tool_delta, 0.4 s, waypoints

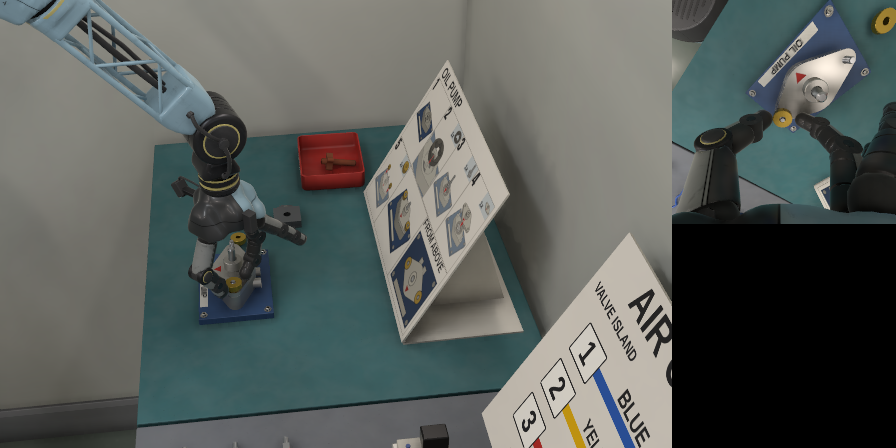R -192 1021 1282, 2 100 3, 65 -4 76, 31, tips 0 -28 175, 30 125 157, 0 26 178, -30 125 157. Camera 1091, -2 58 81, 100 3 0

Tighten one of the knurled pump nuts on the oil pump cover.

R500500503500500495497t500502500i500500501m500497500r500500500
